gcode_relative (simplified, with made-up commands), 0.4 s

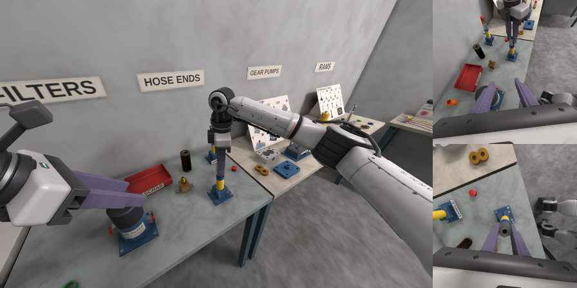R 552 -143 955, 0 0 -100, -98 21 0, 30. L 409 110 1064, 41 -45 -79, -74 -67 0, 56. Base. Camera 157 -23 1328, 82 -21 -54, -25 -97 0

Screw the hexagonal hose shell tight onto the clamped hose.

T1 G91 G1 X0.0 Y0.0 Z0.0 A0.0 B0.0 C0.0 S48.1
